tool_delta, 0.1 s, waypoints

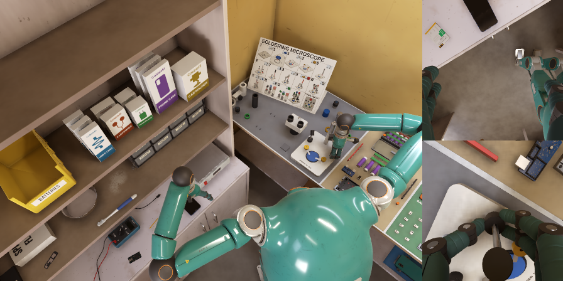R 481 1305 744, 2 100 -6, -22 -6 -97, 16, tips 0 -16 145, 12 16 146, -12 17 146. L -178 1146 451, 0 100 0, 98 0 19, 126, tips 0 75 145, 12 -74 147, -12 -74 147. Base. Camera 1350, -8 84 54, 100 9 0

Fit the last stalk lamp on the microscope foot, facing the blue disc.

R500500506500500500485t500515494i500487495m500489496 L499500500500500500500
